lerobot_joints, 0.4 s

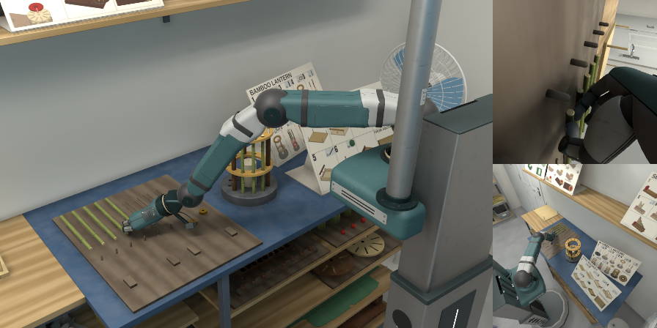R joints -49 82 64 -27 -66, 580 561 865, 79 8 -60, -10 100 0, 0, tips 18 36 106, 19 56 108, 6 43 74. Torso joints 778. Base. Camera -671 948 1764, 74 -47 -48, -54 -84 -2
{"j1.pos": -49.0, "j2.pos": 81.5, "j3.pos": 63.9, "j4.pos": -26.7, "j5.pos": -65.5, "grip.pos": 0, "thumb_x.pos": 17.6, "thumb_y.pos": 36.0, "thumb_z.pos": 106.5, "index_x.pos": 18.8, "index_y.pos": 55.9, "index_z.pos": 108.3, "middle_x.pos": 6.1, "middle_y.pos": 43.2, "middle_z.pos": 74.1, "t1.pos": 777.7, "forward.pos": 0.0, "left.pos": 0.0, "turn_left.pos": 0.0}

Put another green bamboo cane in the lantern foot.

{"j1.pos": -49.0, "j2.pos": 81.6, "j3.pos": 63.8, "j4.pos": -26.7, "j5.pos": -65.6, "grip.pos": 0, "thumb_x.pos": 18.8, "thumb_y.pos": 46.2, "thumb_z.pos": 99.9, "index_x.pos": 21.0, "index_y.pos": 43.9, "index_z.pos": 101.0, "middle_x.pos": 6.1, "middle_y.pos": 43.2, "middle_z.pos": 71.1, "t1.pos": 777.8, "forward.pos": 0.2, "left.pos": 0.0, "turn_left.pos": 0.0}
